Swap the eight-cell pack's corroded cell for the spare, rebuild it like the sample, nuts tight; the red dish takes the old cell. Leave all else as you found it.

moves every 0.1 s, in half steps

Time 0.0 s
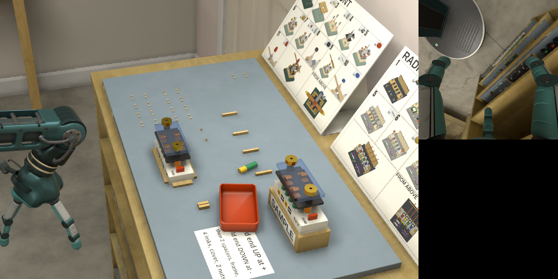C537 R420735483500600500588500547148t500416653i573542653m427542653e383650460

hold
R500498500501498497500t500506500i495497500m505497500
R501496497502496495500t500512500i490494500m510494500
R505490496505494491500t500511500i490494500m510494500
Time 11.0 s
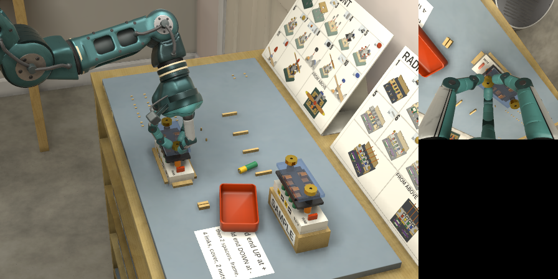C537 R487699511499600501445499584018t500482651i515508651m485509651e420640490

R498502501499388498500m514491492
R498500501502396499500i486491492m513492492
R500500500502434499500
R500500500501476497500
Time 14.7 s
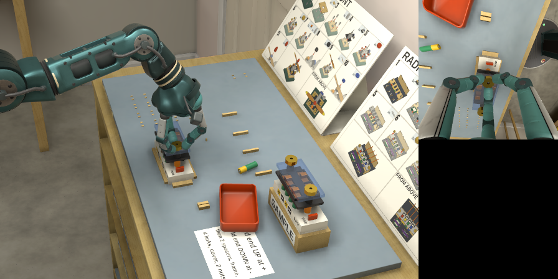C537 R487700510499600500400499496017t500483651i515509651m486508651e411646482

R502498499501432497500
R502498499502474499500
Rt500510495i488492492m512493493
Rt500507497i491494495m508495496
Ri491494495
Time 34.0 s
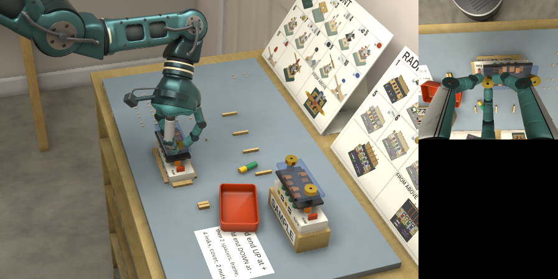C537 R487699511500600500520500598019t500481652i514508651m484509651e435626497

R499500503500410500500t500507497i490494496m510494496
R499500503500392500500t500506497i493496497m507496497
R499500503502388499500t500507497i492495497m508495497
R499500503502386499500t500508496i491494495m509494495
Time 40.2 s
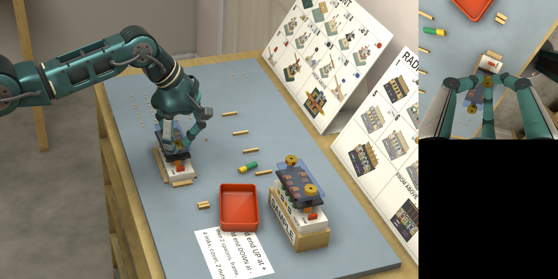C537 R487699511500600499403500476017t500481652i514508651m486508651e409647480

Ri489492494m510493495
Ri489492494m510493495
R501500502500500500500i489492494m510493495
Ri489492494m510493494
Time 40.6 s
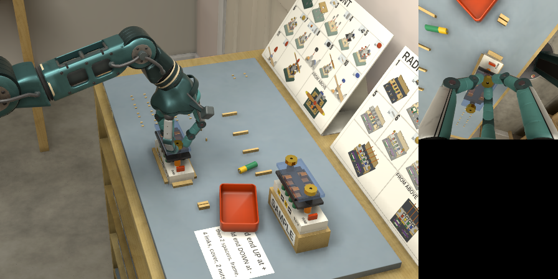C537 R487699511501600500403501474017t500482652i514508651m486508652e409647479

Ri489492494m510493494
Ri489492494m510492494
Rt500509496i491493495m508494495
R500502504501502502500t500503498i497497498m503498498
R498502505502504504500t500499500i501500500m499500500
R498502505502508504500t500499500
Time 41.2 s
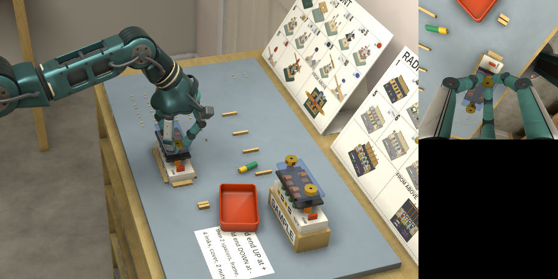C537 R487699511501600500403501475020t500480652i516509652m486508651e409647480

R500502504501516502500t500498500i501501500m498501500
R499500503499548503500t500498500i501501499m498501500
R500500500499584503500t500496500i502501499m496502500
R500500500498604501500t500498500
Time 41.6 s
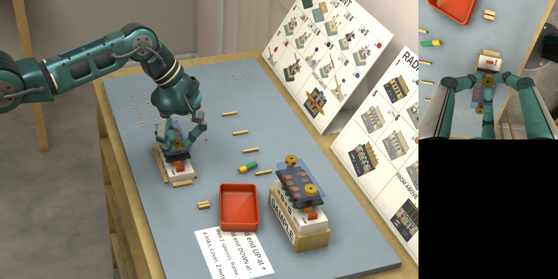C537 R486699511499600500400499509025t500478652i518510651m483510652e411646482

R502500499500612500500i502501500m497502500
R502500499500614500500t500499500i502501501m497502501
R502500499500612500500i502501501
R502500499498612501500
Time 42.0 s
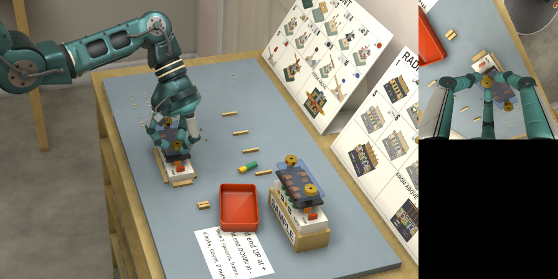C537 R487699511500600501440499580030t500476652i520512652m480512652e420640490

R502498499498612501500
R503498501498612501500
R502500499500610500500
R501498497500576500500
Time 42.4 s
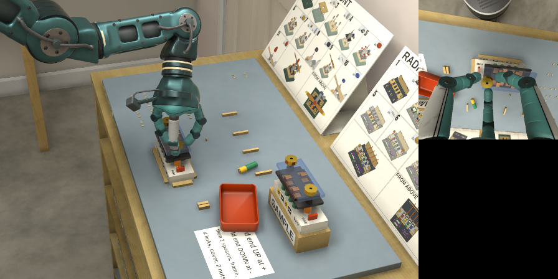C537 R487699511500600500518499598031t500476652i521512652m479512652e434627496

R501498497498530501500
hold
hold
R498500501t500501500i499499500m501499500
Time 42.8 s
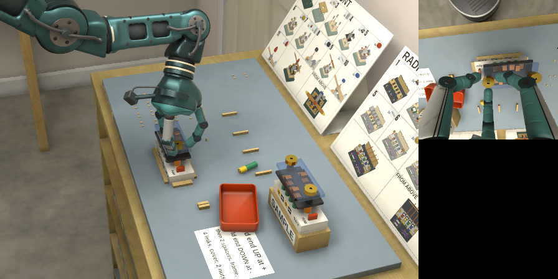C537 R487699511500600500531500595031t500476652i521512652m479512652e436625497

R498500501500498500500t500507500i494497500m506496500
R500502500500494500500i495497500m505497500
R500502500502482499500t500504499i495497498m505497498
R499500503502446499500t500507497i491495495m510494495
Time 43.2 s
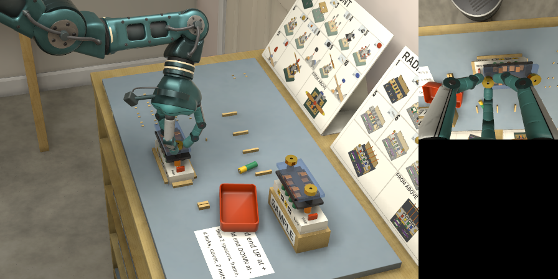C537 R487699511500600500525500597021t500481652i516509652m484509652e435626497

R499500503500410500500t500510495i487493493m513492493
R499500503500392500500i489493494
R497500503500388500500i490494495
R497498503500386500500
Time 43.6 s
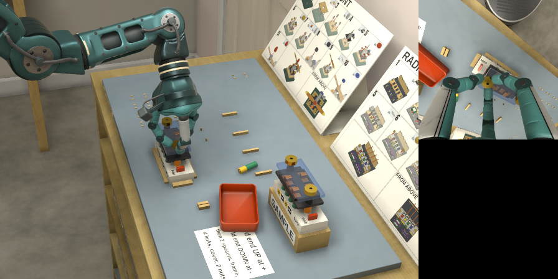C537 R487699511499600500454500589018t500482652i514508651m485509652e423637492

R497500503502386499500
R497502503502388499500m511493494
R497500503502388499500
R497500503502390499500
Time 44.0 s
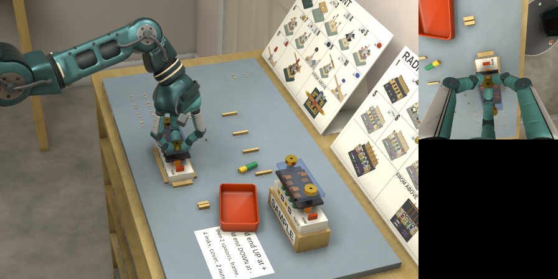C537 R487699511499600499403499525018t500482652i514508651m485508651e412645484

R497500503502396499500
R500500504502432499500
R500500504504474498500
hold
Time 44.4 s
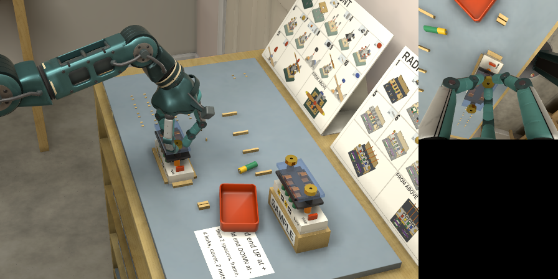C537 R487699511500600499403500475018t500482652i515508651m485508651e409647480

hold
Rt500508497i492494496m508494496
R497500503501502502500t500503499i497498499m503498499
R499502503501506502500t500499500i501500500m499500500
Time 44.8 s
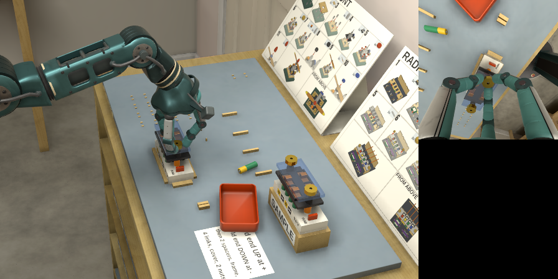C537 R487699510500600500403500476019t500481652i515509652m485509652e409647480

R499500503500518500500t500499500
R499500503500552500500t500498500i501501500m498501500
R499500503501586502500t500498500i501501500m498501500
R499500503500606500500t500497500i502501500m497502500
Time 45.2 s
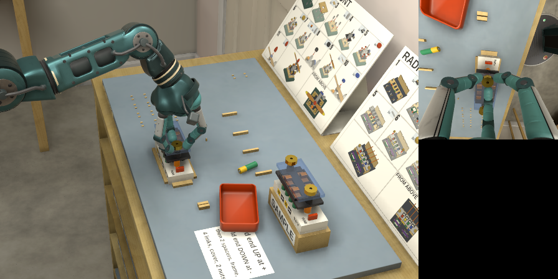C537 R486699511499600500402499521024t500479652i517510652m483510652e411646482

R503500501500612500500
R503500501500612500500t500499500m498501500
R503500501500612500500i501501500
R503500501498612501500t500499500i502501500m498501500
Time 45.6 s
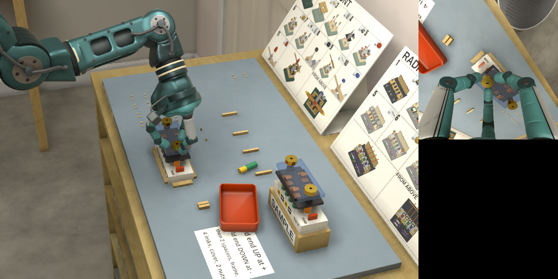C537 R487699511500600501450499587028t500477652i519511652m481511652e420639491

R503498501498612501500
R502498499500612500500
R501498497500608500500
R501498497498570501500
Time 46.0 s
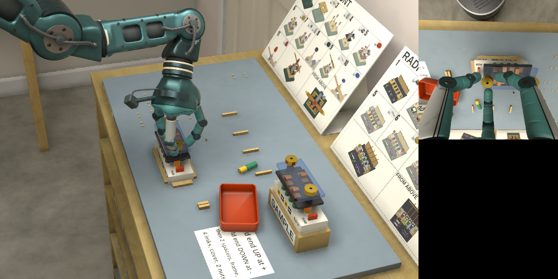C537 R487699511500600500526500597031t500476652i520512652m479512652e434627496

R501498497498526501500
Ri501500500
hold
Rt500502500i499499500
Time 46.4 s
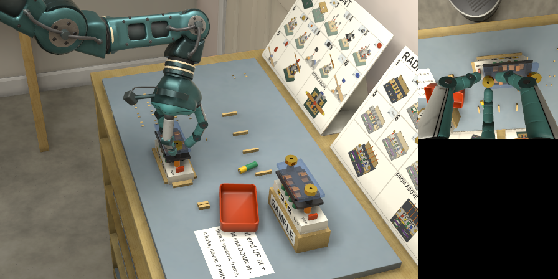C537 R487699510500600500531500595031t500476652i521512652m479512652e436625497

Rt500507500i494496500m505497500
R501502502t500506500i495497500
R499502503500494500500t500503499i496498499m505497499
R499500503500486500500t500506497i492495496m508495496
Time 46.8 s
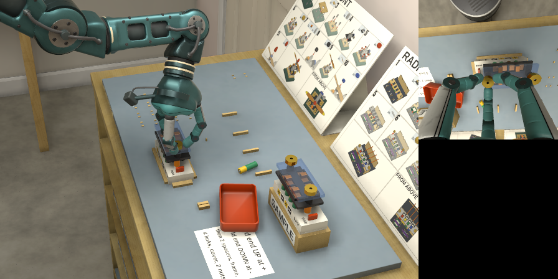C537 R487699511500600500528500596021t500481652i516509652m484509652e436625497

R498500501502450499500t500510495i488493493m512493494
R498500501502412499500i490494494m511494494
R496500502500392500500t500510496i490494495
R496498502500388500500
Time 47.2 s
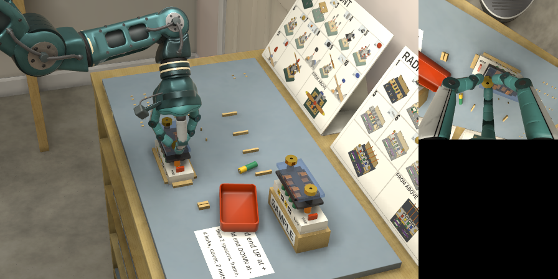C537 R487699511499600500465499594018t500482652i514508651m485508651e426634494

R498498501500388500500m510494495
R498500501499388498500
R498500501501388497500
R498500501502388499500
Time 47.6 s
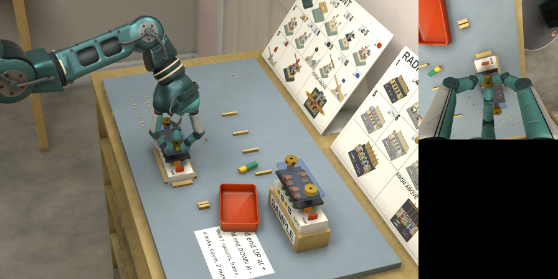C537 R487699511499600500407500537018t500482652i514508651m486508651e414643486

R498500501502390499500
R499500503502394499500
R499500503502428499500
R499500503502470499500
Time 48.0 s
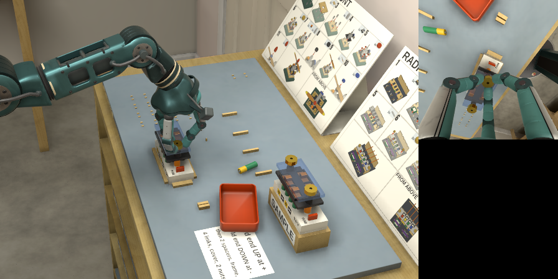C537 R487699511500600500403500476018t500482652i515508651m486508651e409647480

R499500503500494500500
Ri490493494m509494495
Rt500508496i491494495m508495496
Rt500503498i496497498m503498498
R499500503500504500500t500499500i501500500m499500500
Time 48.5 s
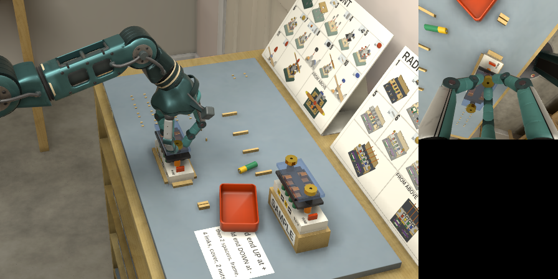C537 R487699511500600500403500475018t500482652i515509651m485508651e409647480

R499500503500508500500t500499500
R499500503501512502500t500498500i501501500m499501500
R500500500501542502500t500498500i501501500m498501500
R500500500498582501500t500497500i502501500m497502500
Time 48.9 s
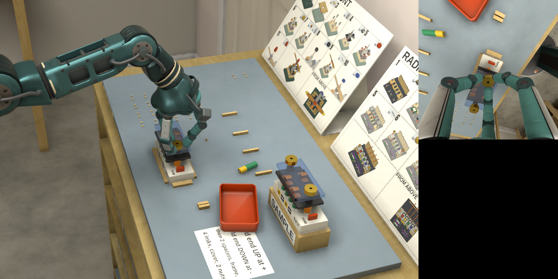C537 R487699511500600501401500490023t500479652i517510652m484509651e410646481

R500500500498604501500t500498500m498501500
R502500499500610500500
R502500499500612500500m499501500
R503500501498612501500t500499500i502501500m498501501
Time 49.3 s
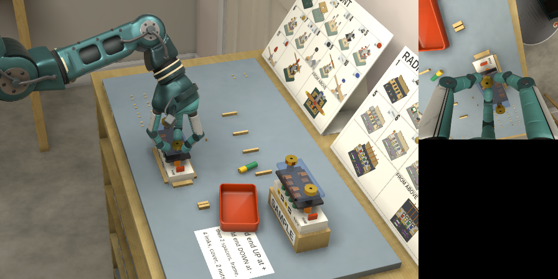C537 R486699511500600501423499564027t500477652i519511652m482510651e416642488

R503498501498612501500m498501501
R503498501499612498500m498501501
R503500501500612500500i501501501m498501501
R502500499500610500500
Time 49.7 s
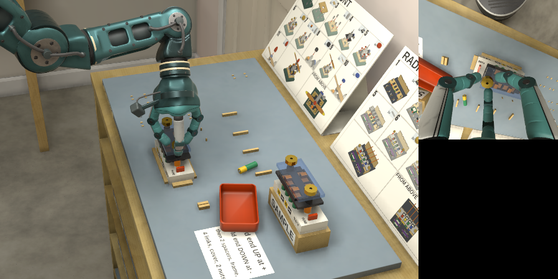C537 R487699511500600501495499600031t500476652i521512652m480512652e430631495

R501498497498580501500
R499498498498536501500
hold
hold
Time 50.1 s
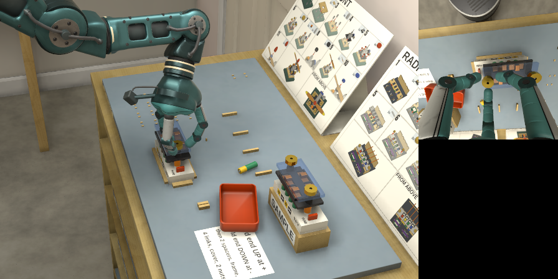C537 R487699511500600500532500595032t500476652i521512653m479512653e436625497

Ri498499500m501499500
R500500500500496500500t500505501i494496500m506497500
R500500500500492500500t500510501i493496500m509495500
R500502500500482500500t500503499i495497498m505497498
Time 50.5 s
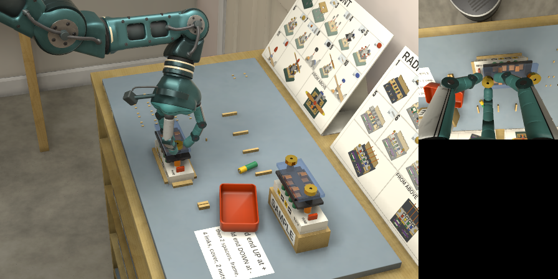C537 R487699511500600500529500596022t500481653i517510653m484510653e436625497

R498502501501448502500t500501500i498499500m501499500
R498500501502410499500t500505498i495497498m505497498
R498500501502392499500t500510497i490494496m510494496
R498500501500388500500t500514494i486492492m514492492
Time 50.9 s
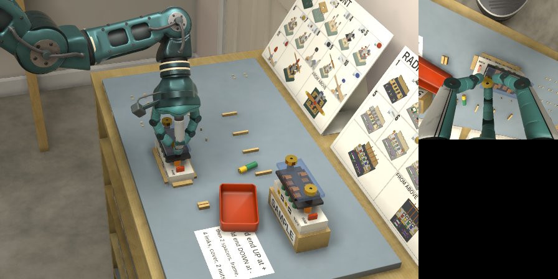C537 R487699511500600501473499596019t500481653i515509653m485509653e426635494

R498500501499388498500m514492492
R498500501499388498500
R498500501500386500500
R498500501500386500500m513492493
